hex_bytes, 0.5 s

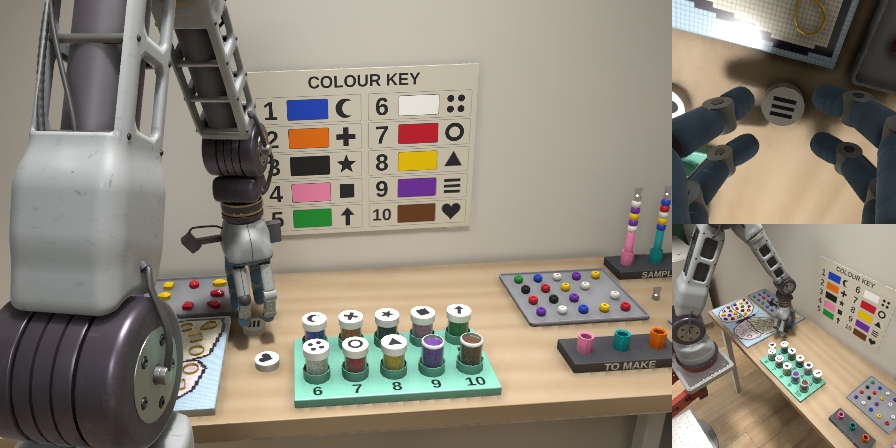R -143 495 846, 1 100 1, -33 0 94, 37, tips 18 -26 147, 18 27 147, -18 26 147, -18 -26 147. Camera 537, -1 39 92, 100 3 0

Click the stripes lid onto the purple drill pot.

7FF7FF88D7FF80380CC3E80083C8008007C48018007C480080083D801
